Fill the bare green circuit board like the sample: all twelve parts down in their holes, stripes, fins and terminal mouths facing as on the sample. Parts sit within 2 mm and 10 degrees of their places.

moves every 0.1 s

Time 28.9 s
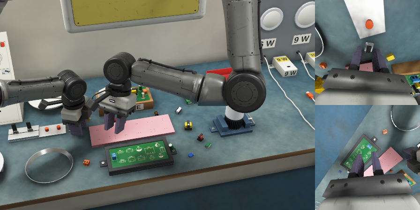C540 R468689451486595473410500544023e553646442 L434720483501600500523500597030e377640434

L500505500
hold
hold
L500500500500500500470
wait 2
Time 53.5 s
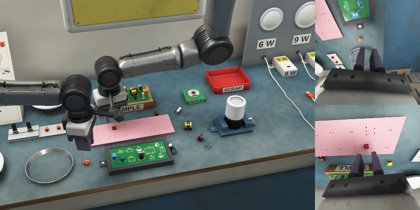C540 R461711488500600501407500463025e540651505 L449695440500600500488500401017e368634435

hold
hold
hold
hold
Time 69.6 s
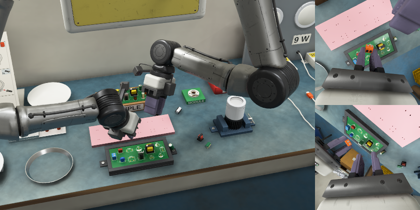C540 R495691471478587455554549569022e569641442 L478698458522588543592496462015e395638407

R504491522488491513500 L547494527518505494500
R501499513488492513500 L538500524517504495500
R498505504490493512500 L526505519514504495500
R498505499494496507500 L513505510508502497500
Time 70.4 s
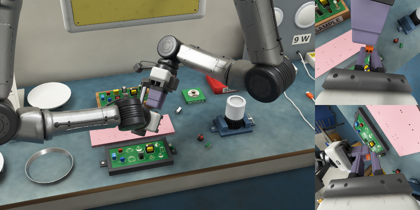C540 R495690477468571437532571563022e570645452 L495698470532571563589500455015e407644412

R500501499
R499504496
R497508493499500501500
R497508493
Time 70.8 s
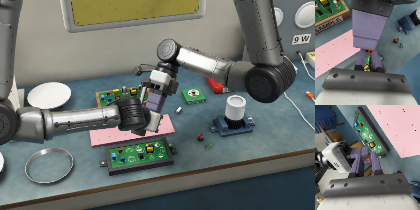C540 R495693475468570436531571563022e570645451 L495698470532571563589500455015e407644412

R497505495
R498503497
R499502498
R500502499
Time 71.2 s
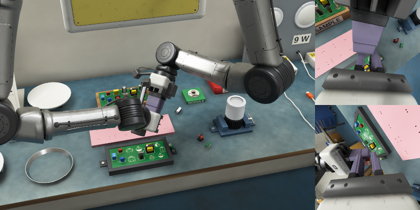C540 R494694474468570436531571563022e569645451 L495698470532571563589500455015e407644412

hold
R500500500
R500499500500500500478
hold
R500500500
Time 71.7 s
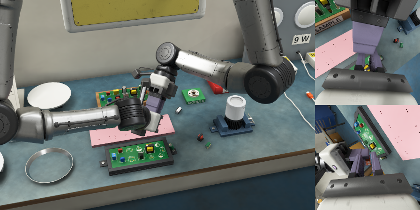C540 R494694474468570436531571563022e569645451 L495698470532571563589500455015e407644412

hold
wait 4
L500500500500500500510
L500500500500500500508
hold
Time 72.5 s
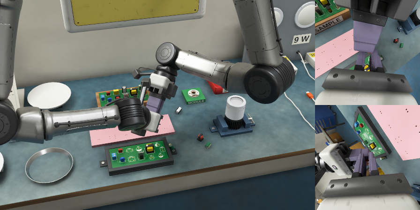C540 R494694474468570436531571563011e569645451 L495698470532571563589500455015e407644412

hold
hold
hold
R501499501 L500498498
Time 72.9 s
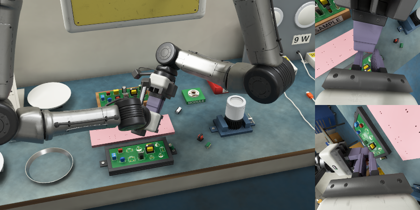C540 R494694474468570436531571563011e569645451 L495698470532571563589500455023e407644412

R503495505 L497492493
R505490507501500500500 L492487488499499500500
R508491501505498499500 L482489486493497501500
R511497489510495499500 L471493488486495503500e479492495
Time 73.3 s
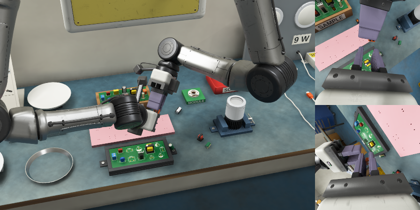C540 R495691476468571438531570564011e572644451 L493695466531572562590499456023e404641408

R511508474514493499500 L459497494483494504500e471492502
R510519463516492499500 L451501504482494504500
R508526460517491498500 L453507519482493504500
R507529463517491498500 L463513534483493505500
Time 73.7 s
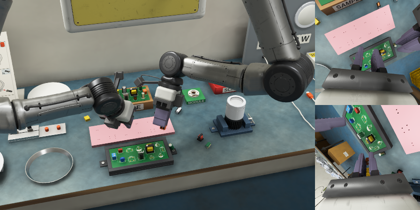C540 R500698461476585453524552582011e579637443 L472695467521588542594493466023e391639411

R505528474515492497500 L478517546483492506500
R504525485514490498500 L491518550483492506500e518525545
R502515495515475504500 L503518550483492506500
R502505500516459509500 L511516548483492506500
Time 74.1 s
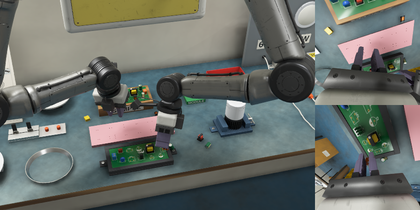C540 R502708453484594469503532595011e581635441 L467702487509598520598495479023e398648429

R502501503516451509500e511508532 L517511538484492507500
R502500502515449508500 L516506526486493507500
R500500500513448507500 L509503512491496504500
R500501502513448505500 L503501504
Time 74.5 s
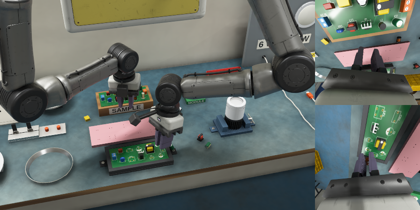C540 R503708454491598482433507574011e585639455 L473706499501600501599500489023e413654443

R500501502512447503500
R501500501511447501500
R501500502511447499500 L500500500500500500500
R501501502509450498500
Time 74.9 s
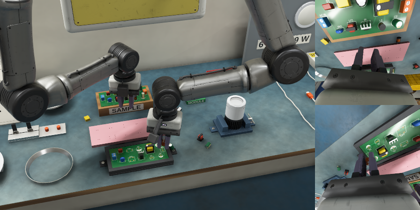C540 R503708455498600496400498505011e582643470 L473706499500600500599500489023e413654443

R500505501505469498500
R500510500502489499500
R500510499
R500507500
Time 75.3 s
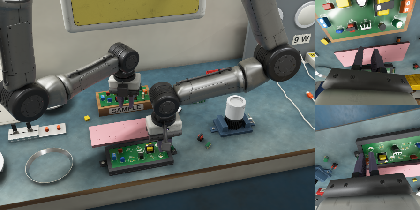C540 R503711455500600501403501476011e580645475 L473706499500600500599500489023e413654443

R500504501
hold
hold
hold
R500500500499500500500
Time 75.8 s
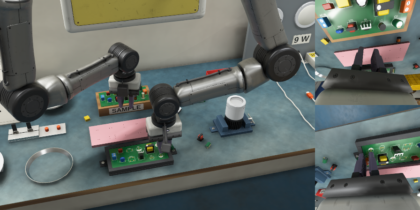C540 R503713456500600500403500477011e579645475 L473706499500600500599500489023e413654443

R500501499
R500503500
R500504500
R500504500
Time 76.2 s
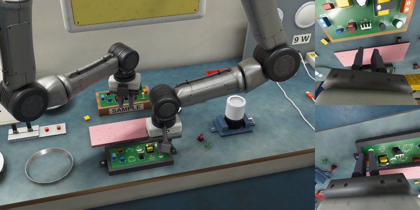C540 R503714455500600500403500477011e579645475 L473706499500600500599500489023e413654443

R500504500
hold
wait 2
R500500500500500500510
R500500500500500500506
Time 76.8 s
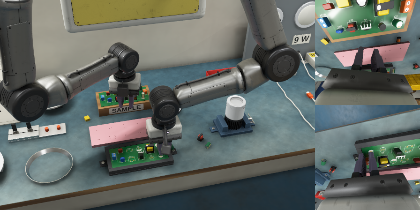C540 R503715455500600500403500477011e579645475 L473706499500600500599500489023e413654443

hold
hold
R500495500
R500486500e504498496
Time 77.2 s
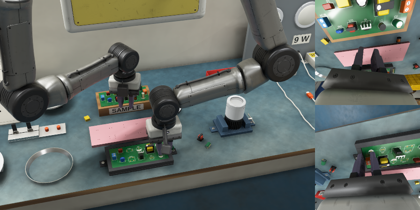C540 R503714456500600500403500477017e579645475 L473706499500600500599500489023e413654443

R502479498498501501500 L505501501500498500500
R507477494495501502500 L514503503500494500500
R517480487493502503505 L526504506500491500500
R529484477490503504500 L535503508500488500500
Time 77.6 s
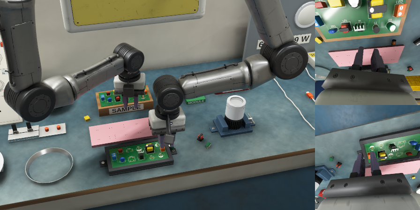C540 R506705453497600493402496479017e585642474 L478707501500600500600500496023e420654444

R537488470488503505500 L540504508500485500500
R540491469488503506500 L540507509500485500500
R535493473490503506500 L533511508500486500500e533498510
R528493477491502504500 L521514506500489500500
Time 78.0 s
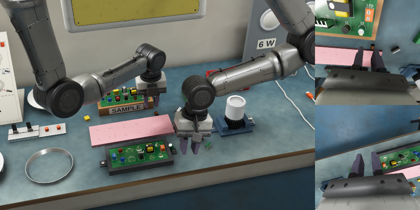C540 R522700441489597477402485485022e601631474 L495710504500600500598500518023e436654447

R518495485494501503500 L510513503500493500500
R507498493 L503507501
R501500499499500500500
hold
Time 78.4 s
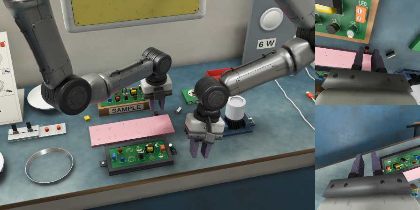C540 R527699436486595472403482487022e605627475 L497713505500600500597500524023e440654449

R500500501
L500504499
L499513499
L499517500
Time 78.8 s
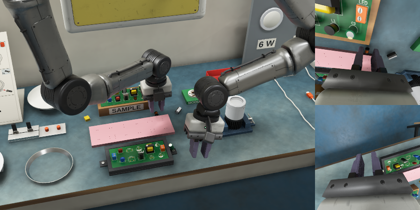C540 R527699436487595472403482487022e605627475 L497716505500600500597500524023e440654449

L500513501
L500508500
L500506500
L500504500
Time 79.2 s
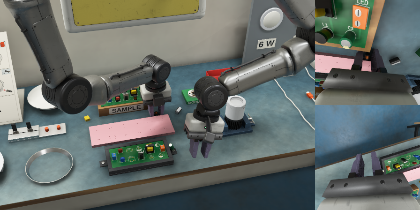C540 R527699437487595472403482487022e605627475 L497720505500600500597500524023e440654450

hold
L500500500
L500500500501500500477
hold
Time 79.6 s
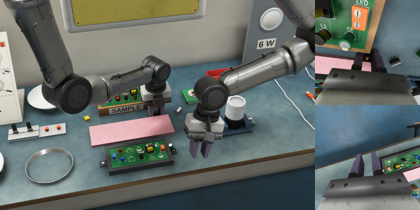C540 R527699437487595472403482487022e605627475 L497721505500600500597500524023e440654450

L500500500500500500500
hold
hold
hold
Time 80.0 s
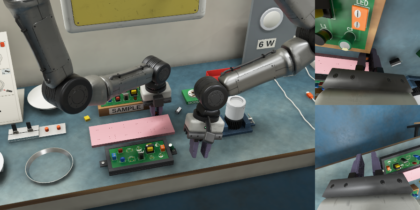C540 R527699437487595472403482487022e605627475 L497721505500600500597500524012e440654450

hold
hold
L500497500
L500491500
L497486493
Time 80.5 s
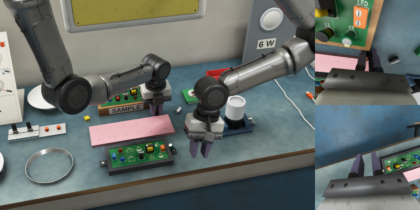C540 R527699437487595472403482487022e605627475 L497718505500600501597500524011e440654449

L493482482
L489487472499500501500
L488499469
L490507476500500501500
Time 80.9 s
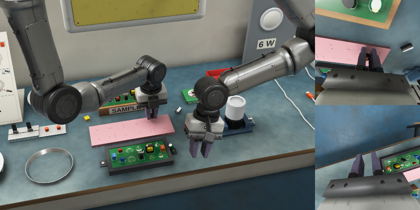C540 R527699437486595472403482487022e605627475 L493715494499600500597501524011e435653440

L495509488
L499509498
L500507501
L500504501
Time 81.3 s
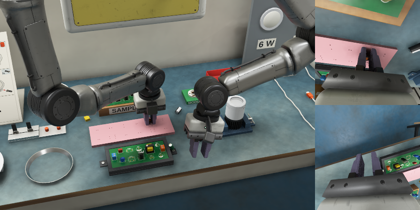C540 R527699437487595472403482487022e605627475 L492718492499600500597501524011e434653438

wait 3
L500500500500500500510
L500500500500500500508
hold
hold
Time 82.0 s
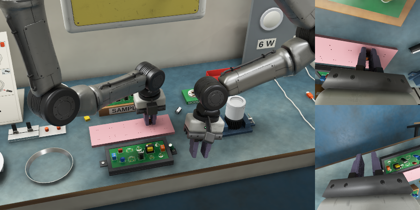C540 R527699437487595472403482487022e605627475 L492718492499600500597501524015e434653438

hold
hold
L500496500
L500490500
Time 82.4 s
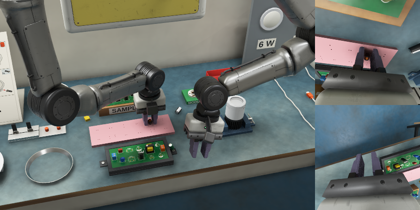C540 R527699437487595472403482487022e605627475 L492718492499600500597501524019e434653438

L501485497e497500497
L502484492e496499494
L503487487500500500505
L504493484501500499500
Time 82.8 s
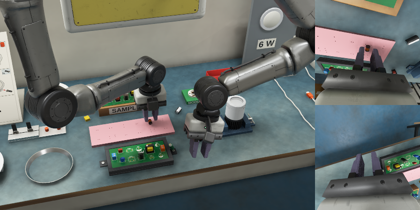C540 R527699437487595472403482487022e605627475 L492712490499600500597501524019e433653435

L504498486
hold
hold
hold
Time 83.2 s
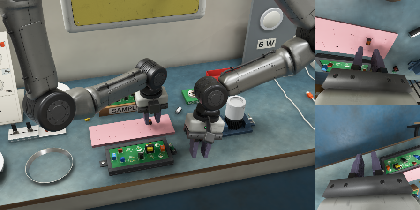C540 R527699437487595472403482487022e605627475 L494711486500600501597500524024e433652432

hold
hold
hold
L500508500
L499516499
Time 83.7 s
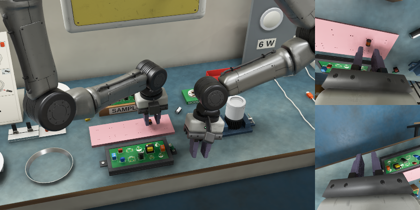C540 R527699437487595472403482487022e605627475 L494713486500600501597500524024e433652432

L499516499
L500511500
L500507501
L500505500
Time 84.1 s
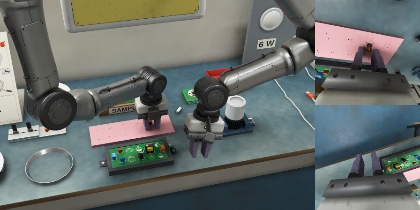C540 R527699437487595472403482487022e605627475 L493718486500600501597500524024e433652433

L500503500
hold
hold
L500500500500500500475
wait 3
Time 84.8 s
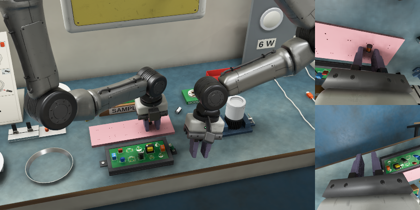C540 R527699437487595472403482487022e605627475 L494718485500600501597500524024e433653433

hold
hold
hold
hold
R499500501 L500498500
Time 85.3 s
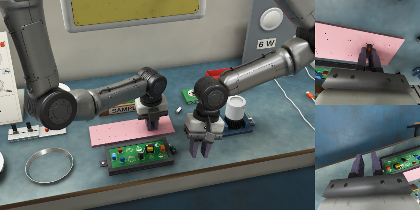C540 R527699437487595472403482487022e605627475 L494718485500600501597500524011e433653433

R494498508498501501500 L500489500
R488495516495503502500 L498481500500501500500
R483491526492504503500 L494484500503504499500
R479488532490504503500 L489491498506506497500
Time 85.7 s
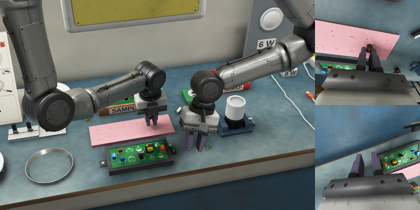C540 R523698441484593468403480490022e604628480 L493713486501600501597499523011e431652432

R476486537488505503500 L483493495510509496500
R473485540486506503500 L480491493513512495500e458497488
R473484542486506504500 L478489489514513495500
R473485542486505504500 L477487486514513496500
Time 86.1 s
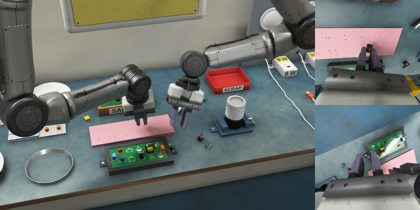C540 R511691460475584451404474504022e601630494 L484709482509598519599490504011e415651426

R474487537487505503500 L480484480514513497500
R475491531488504502500 L484483475515512497500
R477498519490503501500e483510511 L494483472515512498500
R482505508493503501500 L505484473515512498500
